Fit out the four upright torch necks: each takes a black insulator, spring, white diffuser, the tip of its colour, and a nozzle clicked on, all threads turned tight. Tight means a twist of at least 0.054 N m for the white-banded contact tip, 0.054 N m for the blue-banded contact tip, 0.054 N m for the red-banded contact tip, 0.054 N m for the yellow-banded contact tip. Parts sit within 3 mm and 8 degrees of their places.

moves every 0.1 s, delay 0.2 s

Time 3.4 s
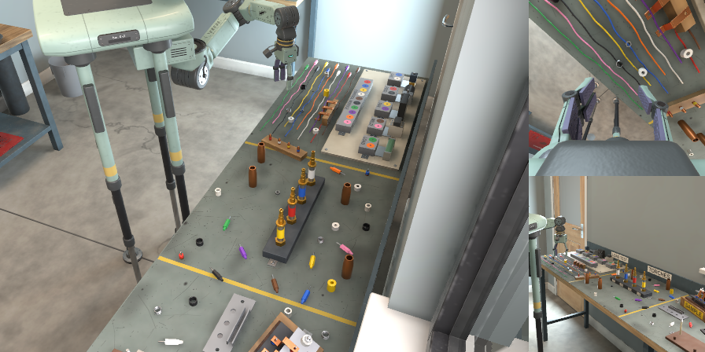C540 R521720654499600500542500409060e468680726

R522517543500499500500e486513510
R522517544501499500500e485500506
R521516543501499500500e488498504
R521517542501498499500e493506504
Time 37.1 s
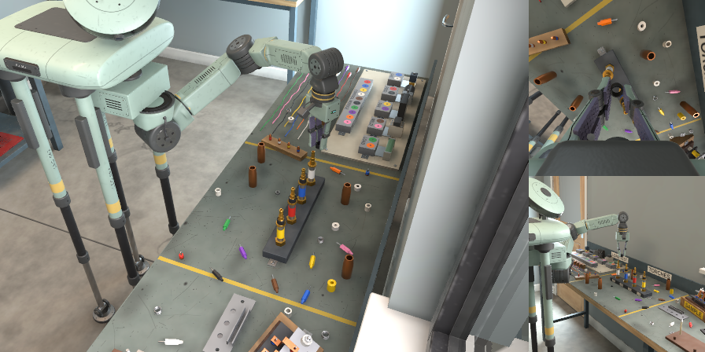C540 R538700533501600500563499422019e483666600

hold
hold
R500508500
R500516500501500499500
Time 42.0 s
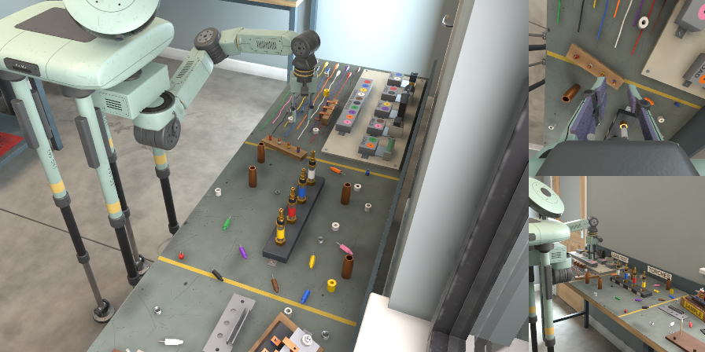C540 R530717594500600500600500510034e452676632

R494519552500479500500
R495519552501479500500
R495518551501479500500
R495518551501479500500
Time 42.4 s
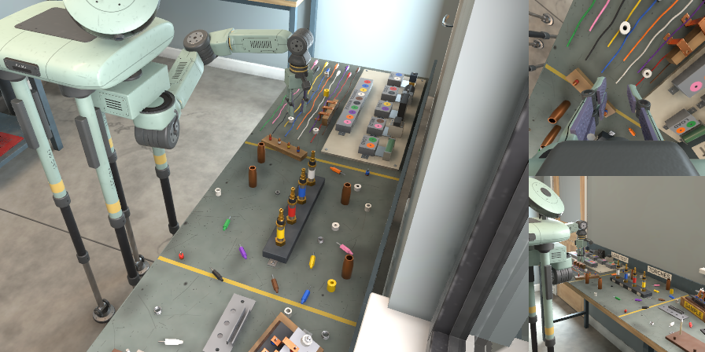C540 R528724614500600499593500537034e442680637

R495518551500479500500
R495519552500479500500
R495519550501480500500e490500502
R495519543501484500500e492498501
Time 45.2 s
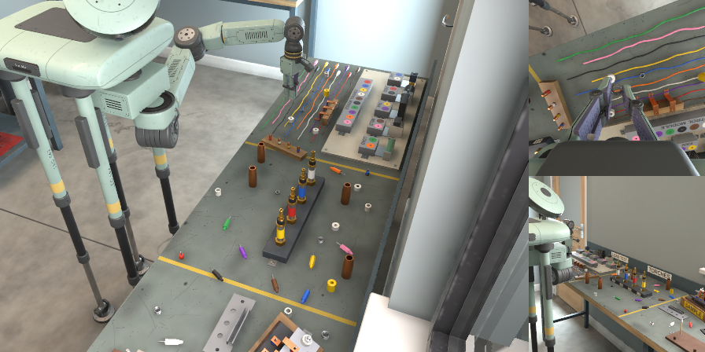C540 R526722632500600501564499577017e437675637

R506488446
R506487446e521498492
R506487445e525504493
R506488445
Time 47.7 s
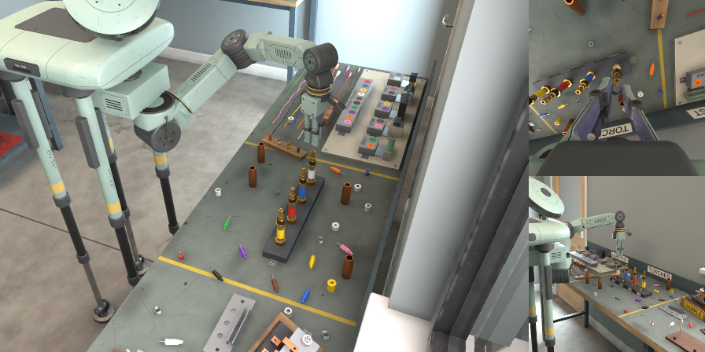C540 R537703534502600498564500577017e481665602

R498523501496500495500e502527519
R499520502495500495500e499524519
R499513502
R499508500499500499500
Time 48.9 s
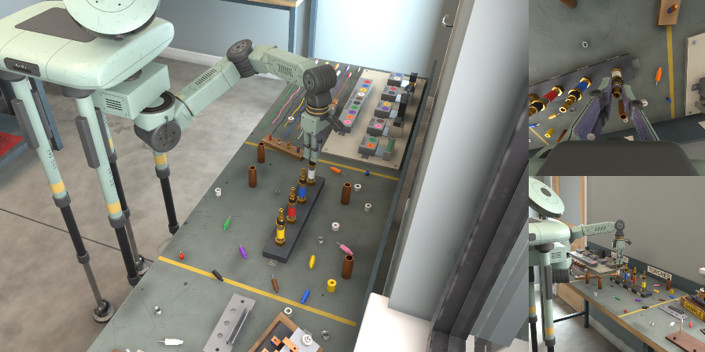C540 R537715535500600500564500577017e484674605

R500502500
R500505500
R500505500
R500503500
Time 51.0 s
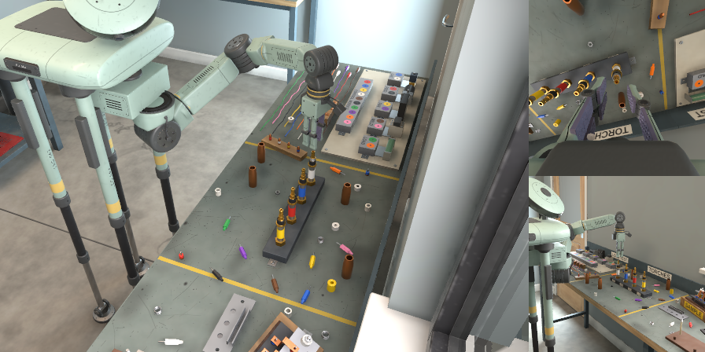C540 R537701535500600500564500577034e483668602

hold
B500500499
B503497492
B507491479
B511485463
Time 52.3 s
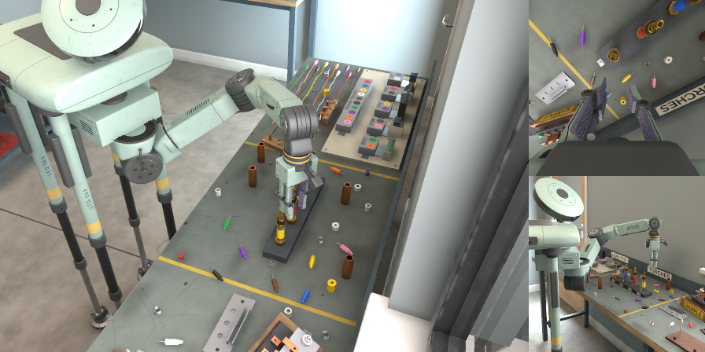C540 R514702453500600500586499551034e487668535

B508489472
B504495488
hold
hold
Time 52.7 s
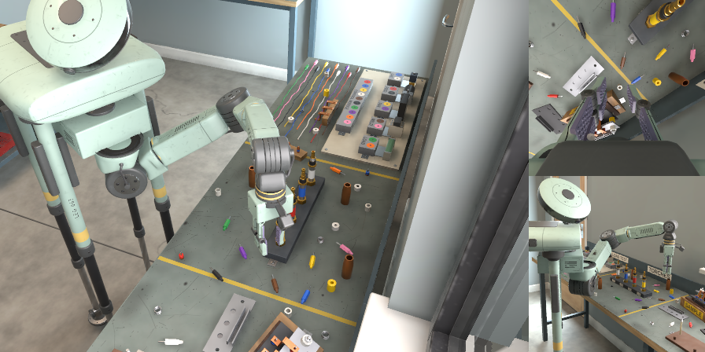C540 R504702434501600501591499542034e484668518

hold
hold
R505506495500498500500
R511512490500495501500
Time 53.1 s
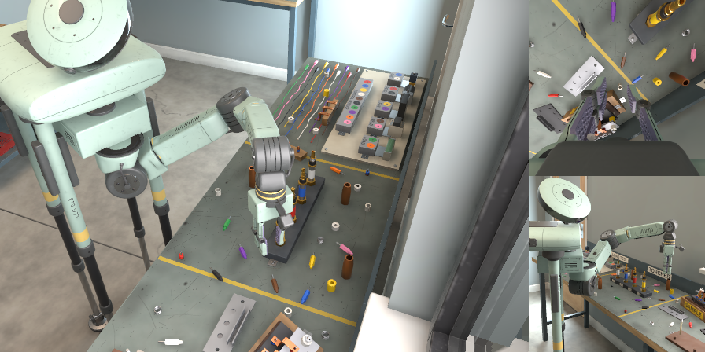C540 R504702434500600500590500543034e484668518

R517519484500485501500
R520523481500473500500
R522524479500465499500
R522524479500461499500
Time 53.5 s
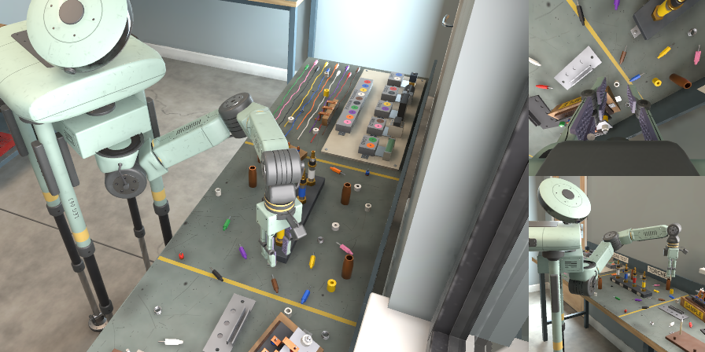C540 R512710427499600500575500567034e486670512

R523525478499459500500
R523526478499458500500
R523525478500457499500
R523525478500457499500
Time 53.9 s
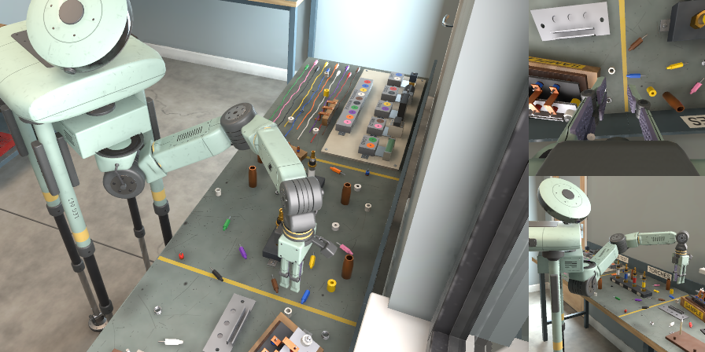C540 R522721418499600500523500597034e487672502

R523525479500459499500
R523526479500458499500
R521525480500459499500
R518525482499462499500
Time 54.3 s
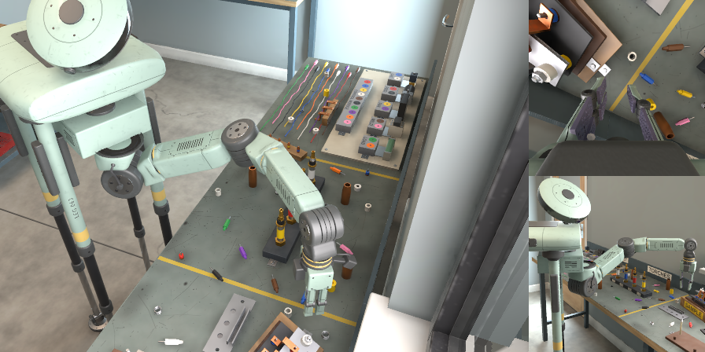C540 R530730410499600500470499595034e488677489

R513521487499472499500
R508516492500483499500
R504508496500492499500
hold
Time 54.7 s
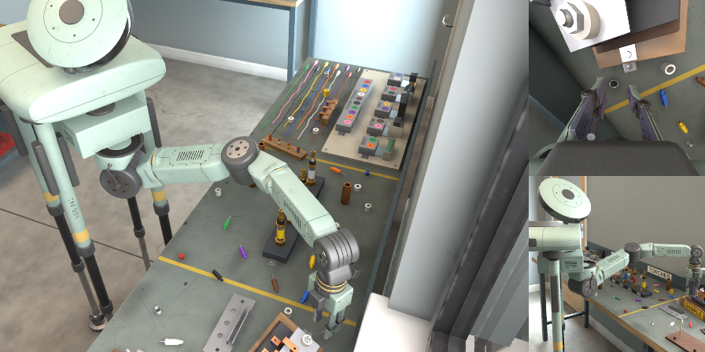C540 R536740404500600500433499574034e488683481

hold
R500500500
R500501500
R501507501
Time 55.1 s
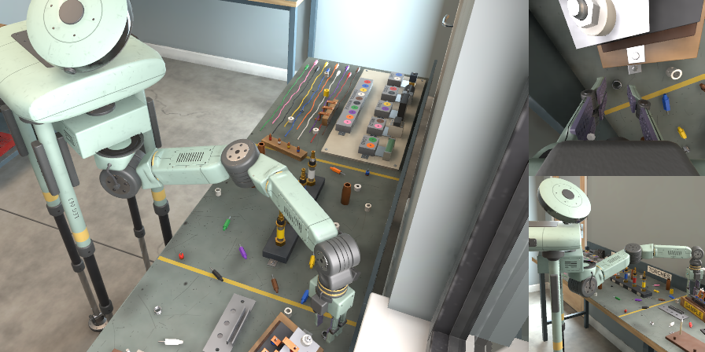C540 R536740404500600500432500573034e488683481

R501512501
R501515501
R500513500500500500478
R500508500
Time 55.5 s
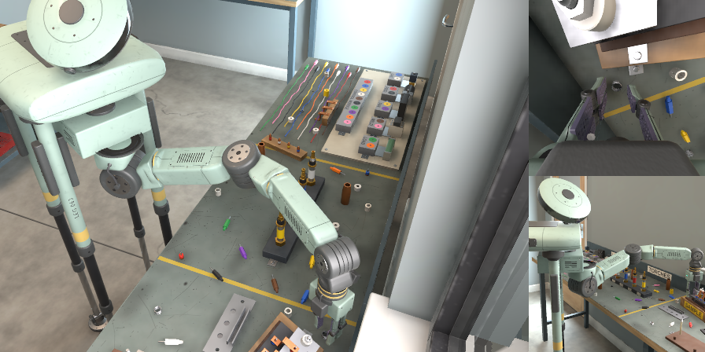C540 R537745405500600500432500574034e489685482

R500503500
R500501500
hold
hold
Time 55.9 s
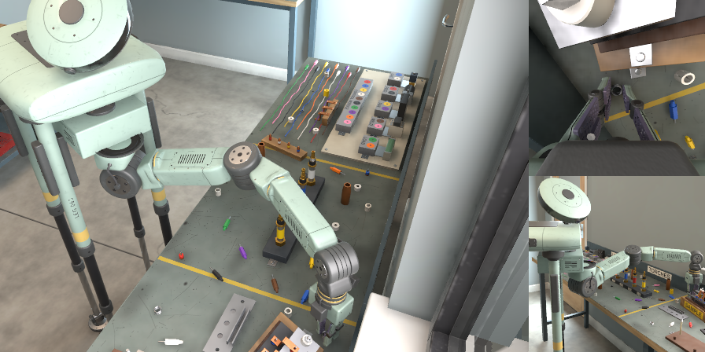C540 R537746405500600500432500574017e489686482

R500487500
R499472502500500501495
R497459509
R494456517
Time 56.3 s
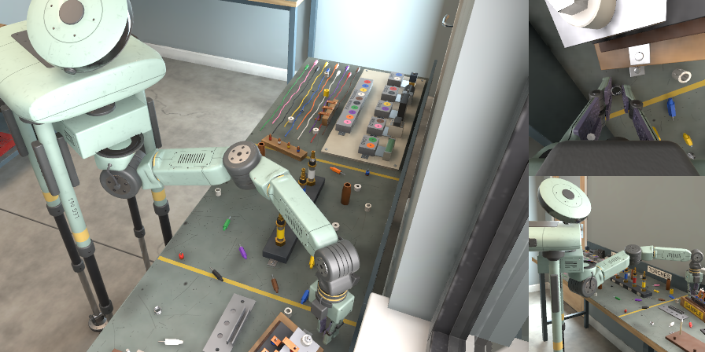C540 R536739405500600500432500574017e488683481

R490458528
R487466536
R485473542e500487547
R484477544e500494549
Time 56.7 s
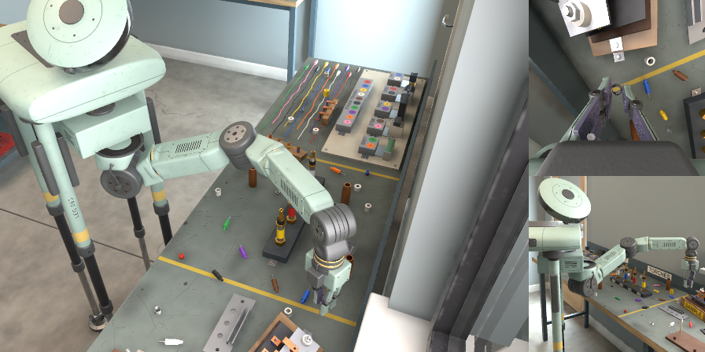C540 R532723416500600500432501573017e487672494

R484480546e500500549
R483481547e496499548
R484482547e491494545
R484481547e486491544
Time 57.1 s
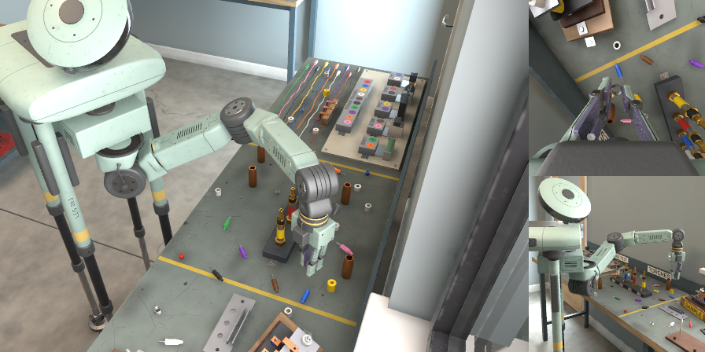C540 R525714435500600499432501574017e486671515

R483481548
R483482546e486500540
R483482546e490510539
R484483545e491513536
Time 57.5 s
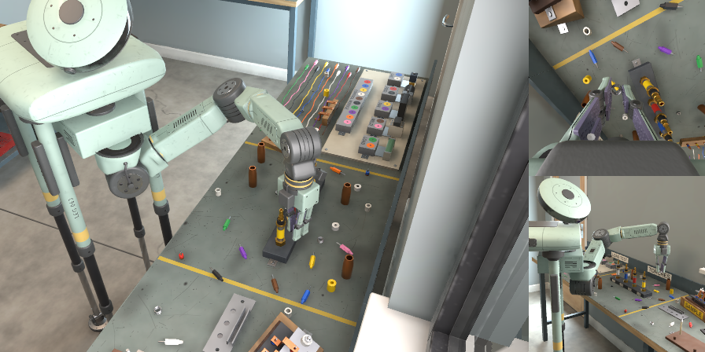C540 R518706455500600499432501574017e479668534

R487486537e490508528
R491490527e493508519
R495495514e498507509
R499498505
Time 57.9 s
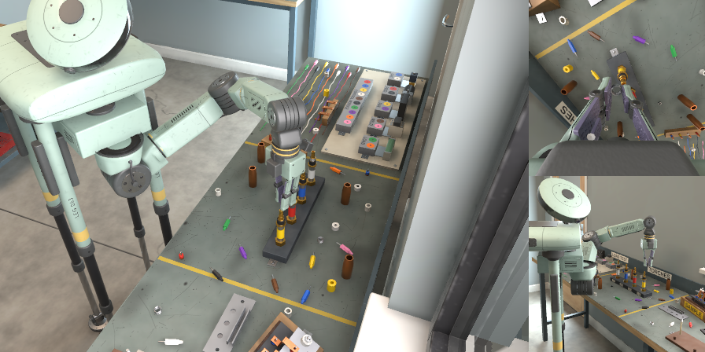C540 R512699472500600499432500573017e475672547

hold
hold
R500508499501500499500
R500516499501500498500
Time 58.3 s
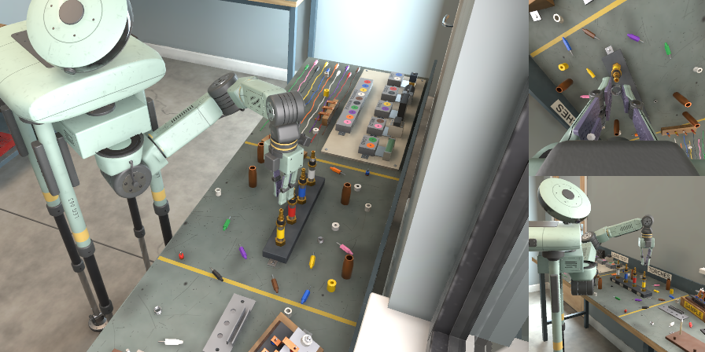C540 R512699472500600500432500573017e475673547

R499522499502500497500
R499524500503500496500
R498524499504500495500
R498520498505500495500
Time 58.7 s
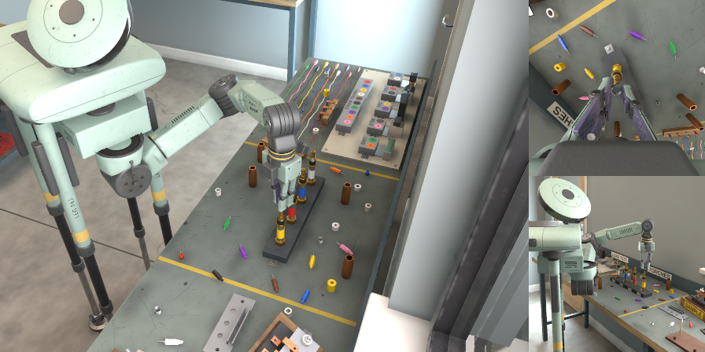C540 R511709472505600504432500574017e475675549

R499513499503500496500
R500508499
R501505501499500501500
R502503502499500502500
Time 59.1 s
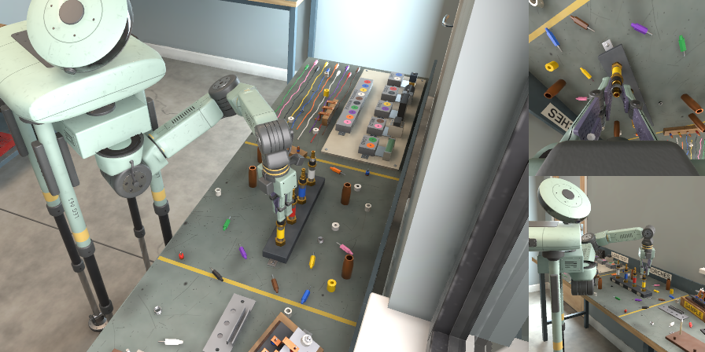C540 R511714472509599508432501574017e475675549

R503502502495500505500
R502501501493500508500
R501501501495500506500
R501501500498500502500
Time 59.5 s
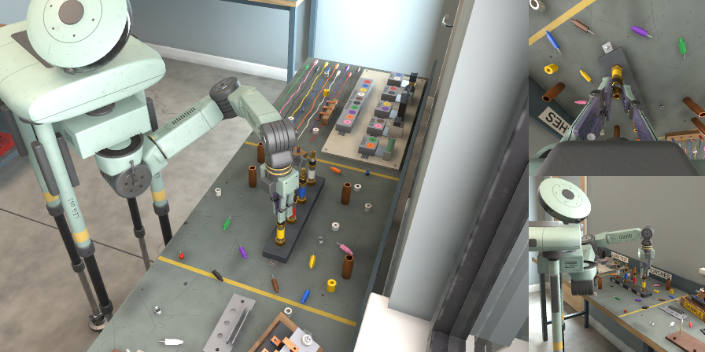C540 R511715472500600501432500574017e476679551

hold
hold
R500502500
R500504500
R500505500
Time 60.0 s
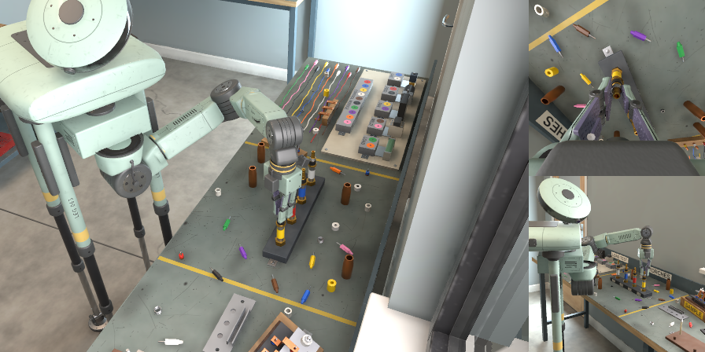C540 R512715472500600500432500574017e476680551

hold
hold
hold
R500501500500500500510
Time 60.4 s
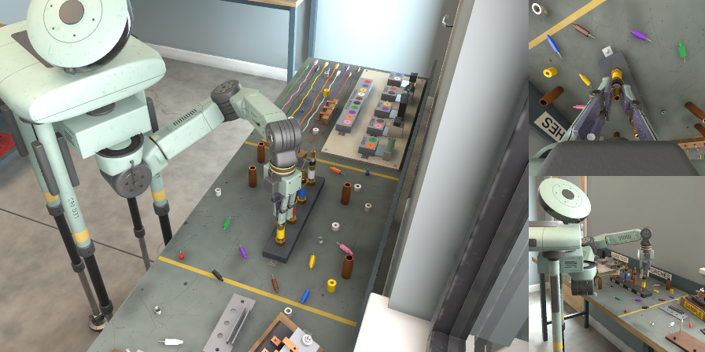C540 R511717472500600500432500574017e476680552

R500501500500500500507
hold
hold
R500491500500501500510
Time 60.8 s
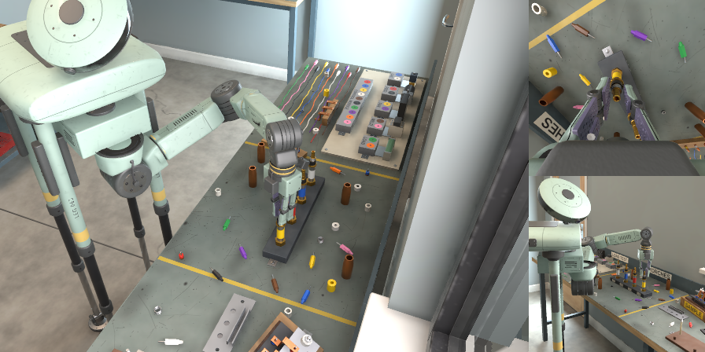C540 R512717472500600500432500574024e476681552

R500477500
R499462499500502500500
R499451498500505500500e499480487
R489460492500508500500e500484487
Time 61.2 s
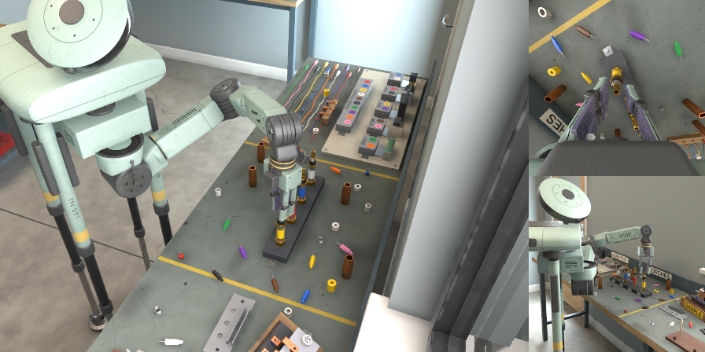C540 R511705472500600500434500575034e475676550

R473481482500510500500e501490489
R460503474500511500500e504497491
R457517472500511500500e506503492
R458523472500510500500e508505490
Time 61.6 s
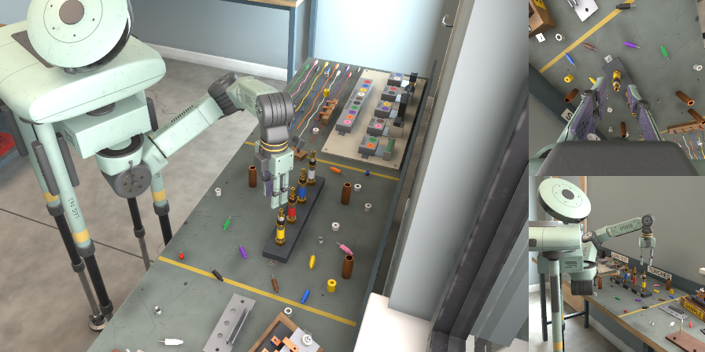C540 R499699464500600500446501584034e476672545

R459526472500510501500
R458526472500511501500
R458526472500511501500
R457525472500511501500
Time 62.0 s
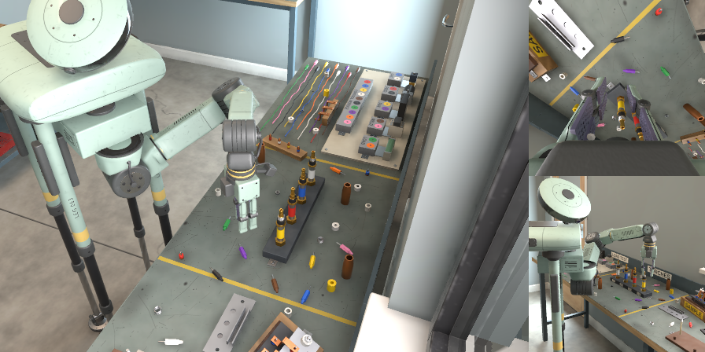C540 R484708453500600500458500591034e479673540

R457525472499510501500
R457525472499510500500e511503469
R457526472500511500500
R459525472500511501500
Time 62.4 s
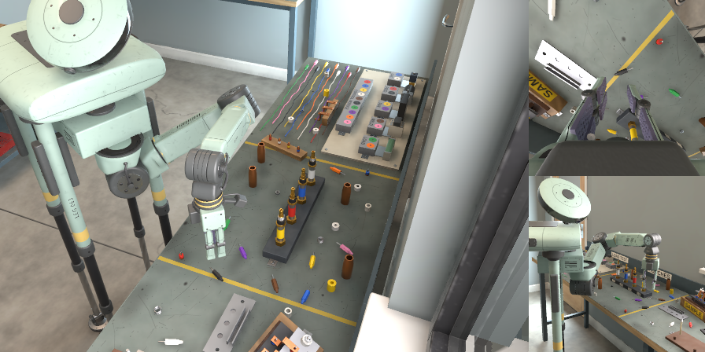C540 R465719441501600500473500596034e484673528

R458525472499511501500e512511455
R459524472499510501500e513519451
R458526472499510500500e508516448
R465525477499508500500
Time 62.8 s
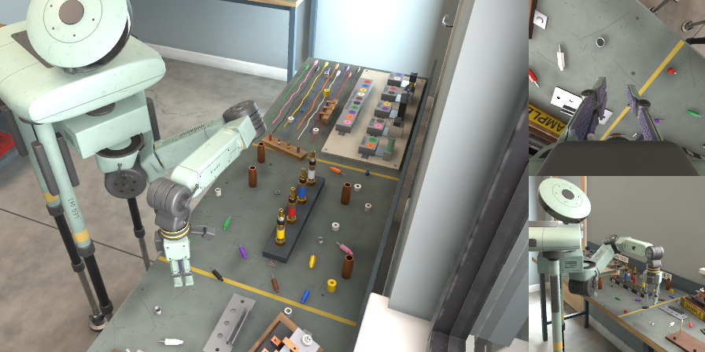C540 R447730429500600500489500599034e489677508

R475522484499505500500
R487516491499503501500
R495508496
hold
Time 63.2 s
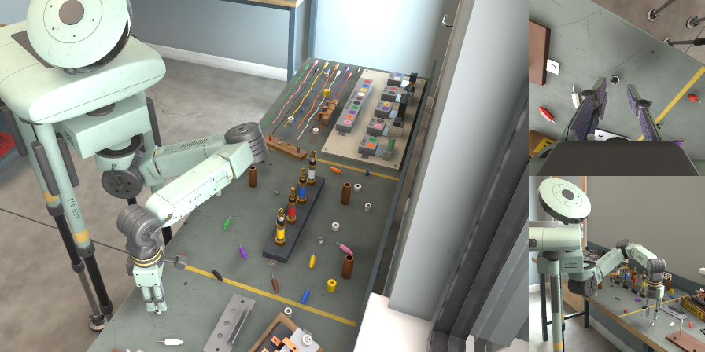C540 R436740421500600500498500600034e489679494

R500499500500500500500
hold
R501503500
R501510501
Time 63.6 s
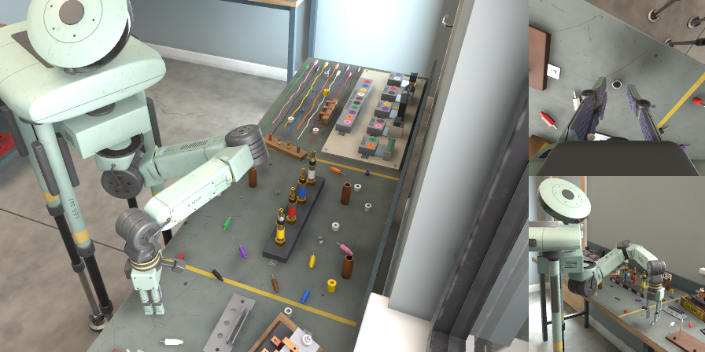C540 R436740421500600500498500600034e490680494

R500514501
R500514500
R500510500500500500479
R500506500
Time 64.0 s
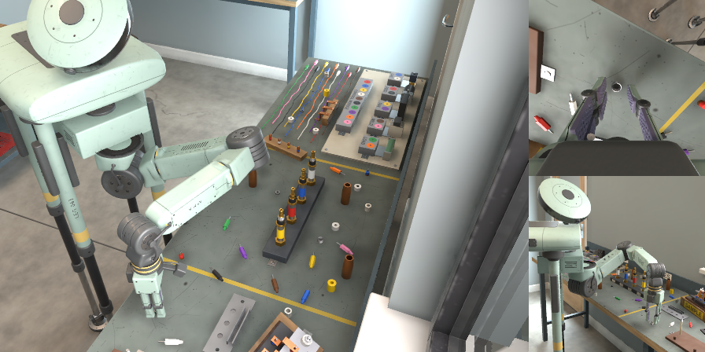C540 R436745421500600500498500600034e490682493

hold
hold
hold
hold
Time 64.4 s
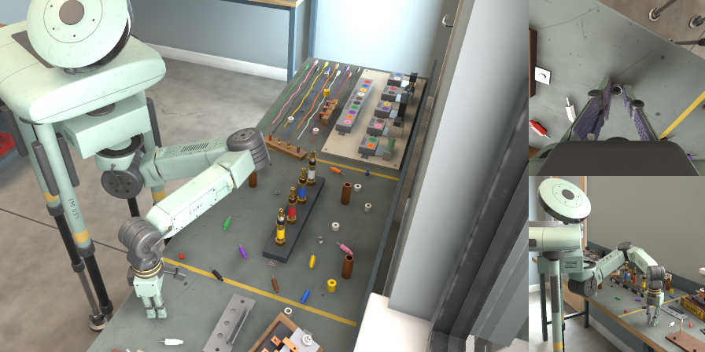C540 R436746421500600500498500600018e490682493

hold
R500500500500500500494
hold
hold
R500486500
